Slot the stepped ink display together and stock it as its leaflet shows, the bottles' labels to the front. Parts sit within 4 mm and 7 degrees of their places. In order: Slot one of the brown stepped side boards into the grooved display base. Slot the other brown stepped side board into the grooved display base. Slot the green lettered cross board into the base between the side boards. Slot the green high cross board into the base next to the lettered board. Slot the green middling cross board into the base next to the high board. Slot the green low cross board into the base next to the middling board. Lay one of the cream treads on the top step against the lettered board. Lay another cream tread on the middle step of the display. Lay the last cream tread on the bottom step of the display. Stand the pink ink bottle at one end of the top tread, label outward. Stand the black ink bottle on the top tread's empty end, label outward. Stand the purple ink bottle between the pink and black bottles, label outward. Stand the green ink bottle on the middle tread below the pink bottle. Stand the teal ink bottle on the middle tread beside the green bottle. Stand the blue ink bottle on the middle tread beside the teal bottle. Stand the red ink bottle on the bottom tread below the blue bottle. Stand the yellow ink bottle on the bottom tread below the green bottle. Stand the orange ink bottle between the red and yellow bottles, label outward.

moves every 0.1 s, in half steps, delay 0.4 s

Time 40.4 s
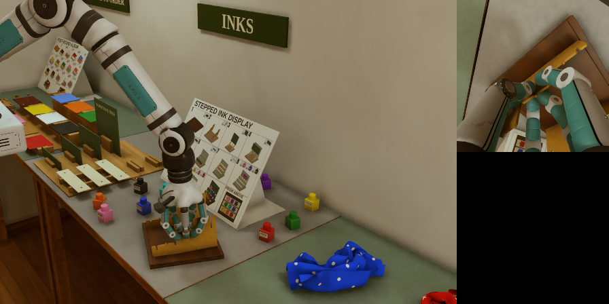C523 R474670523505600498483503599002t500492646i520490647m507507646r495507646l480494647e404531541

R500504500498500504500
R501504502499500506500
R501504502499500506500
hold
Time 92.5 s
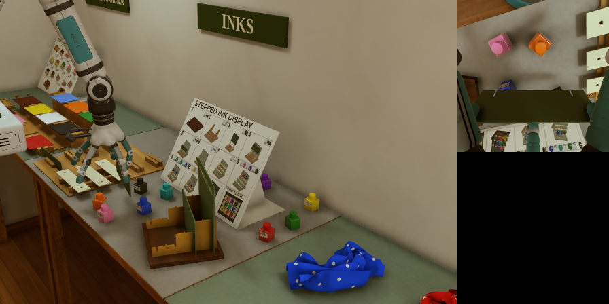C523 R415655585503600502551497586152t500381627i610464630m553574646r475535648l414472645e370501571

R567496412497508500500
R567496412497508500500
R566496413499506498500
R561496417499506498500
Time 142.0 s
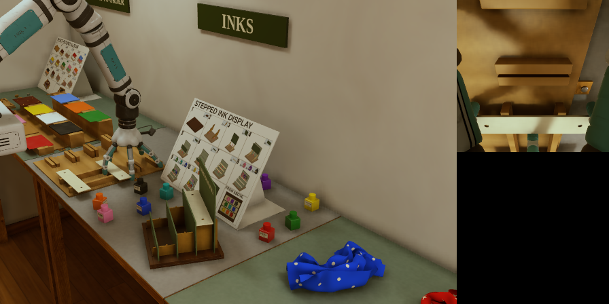C523 R412683652493600495474493404158t500382627i611464630m554572647r452567646l415471647e382533616

R497468497
R499472496
R500482497
hold
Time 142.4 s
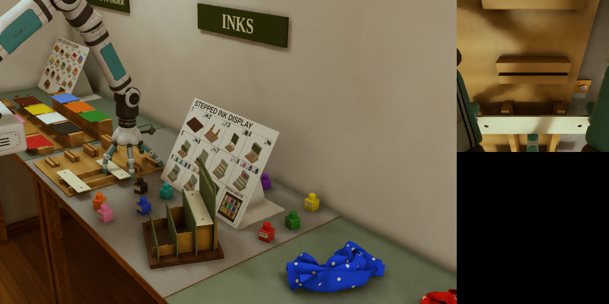C523 R412681652494600495474493404158t500382627i611464630m553572647r452566646l414472647e381532615

hold
hold
R501482494
R503466487501494502500
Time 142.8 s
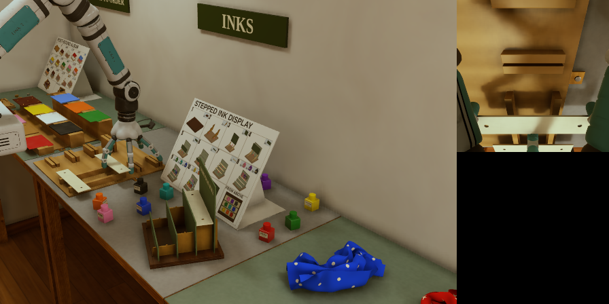C523 R412677652494600495474493404158t500382627i611464630m553572647r452566646l414472647e380528613

R509452467501480502500
R517450442503464500500
R524460421506450501500
R527474410506442501500
R531482402504436499500
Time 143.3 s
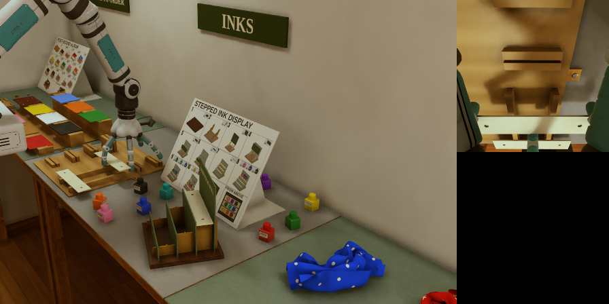C523 R412673651493600495475493403158t500382627i611464630m553572647r452566646l414472647e379526611

R533486395504432499500
R532486391503428500500
R532486391502428499500
R532488391503428497500
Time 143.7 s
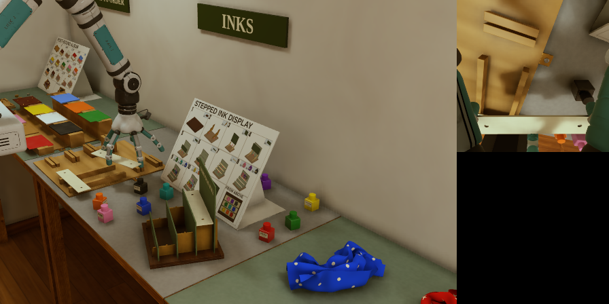C523 R417665636495600496510497401158t500382627i611464630m553572647r452566646l414472647e379517601

R534488390503428497500
R534486390502428499500
R534486393502428499500
R533488395500428497500
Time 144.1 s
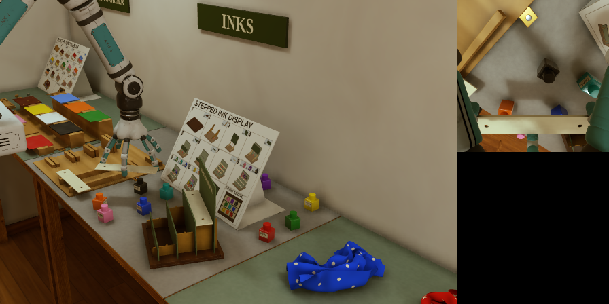C523 R423663616496600497553499415158t500382627i611464630m553572647r452566646l414472647e381512588

R532488397500430497500
R532486397500432497500
R532486397499432496500
R531488399499432496500
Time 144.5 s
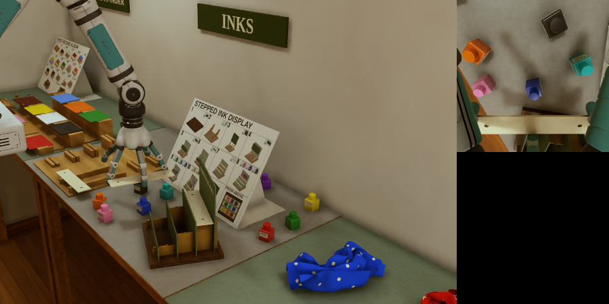C523 R432660590499600499592500461158t500382627i611464630m553572647r452566646l414472647e383509575

R531488399497432497500
R531490402497434497500
R528494408497438497500
R524508416497444497500
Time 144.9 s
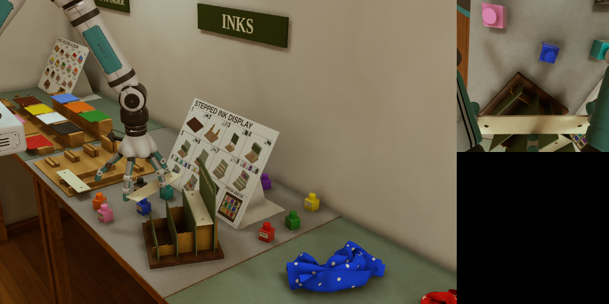C523 R439657568502600500599498512158t500382627i611464630m553572647r452566646l414472647e384508563

R522526425498450494500
R515536449497464497500
R507536477499482498500
R501524494
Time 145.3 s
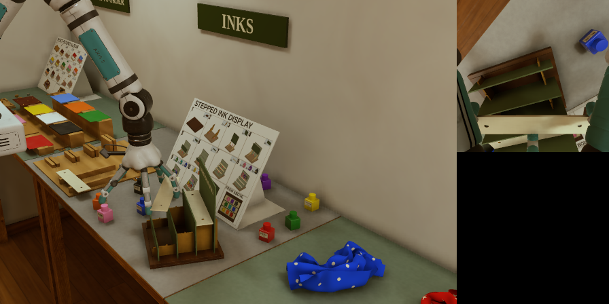C523 R447656546504600501582496557158t500382627i611464630m553572647r452566646l414472647e386510553

hold
hold
hold
hold
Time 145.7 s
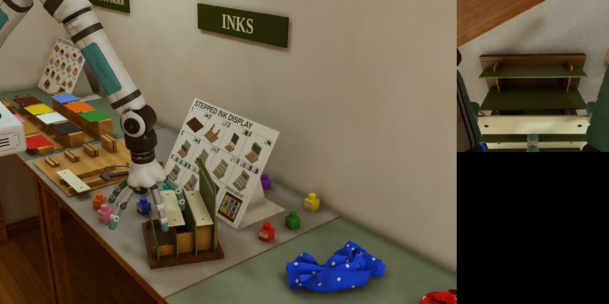C523 R450663535505600502563495577158t500382627i611464630m553572647r452566646l414472647e391515546

hold
R497498503
hold
hold
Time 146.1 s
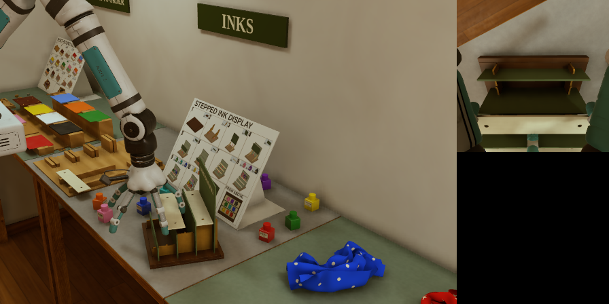C523 R450664535505600502563495577158t500382627i611464630m553572647r452566646l414472647e392516546

R498508501498500501500m500500499r504495501l500500499
R501520502r502498501
R504522502i501500500m500501500r500500501l499500500
R504516502500500500500i501500500r499501500l499501500
R501508502i499500500
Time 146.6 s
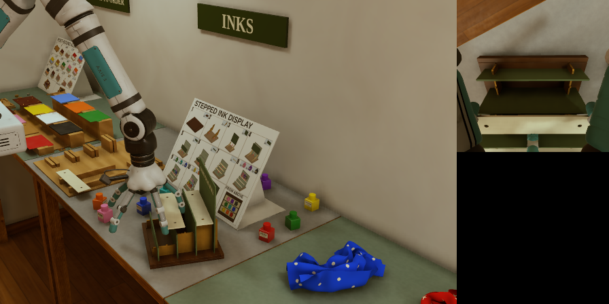C523 R450664535505600502563495577158t500382627i611464630m553572647r452566646l414472647e392516546

R498502501500500500500m499500500
Rt500501501i498501501
hold
Rt500499500i502499498r500501501l500501499
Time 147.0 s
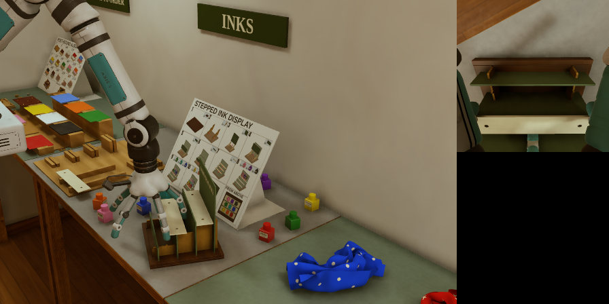C523 R451668536504600501563496577158t500382627i612464629m554573647r450568646l414471647e395519546

Rt500499499i503499498r501498502l499501498
Rr503497503l500501499
Rr499501501
R499498498m500501499r498503500l501501501
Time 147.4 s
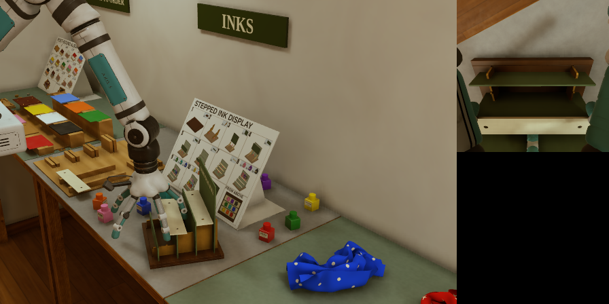C523 R451669536504600501563496577158t500382628i609465631m553572647r450568646l414471647e396520546

Rm500502499r496506498l504502503
Rm500501499r498503498l500500501
Rr499501499
Rl498499499
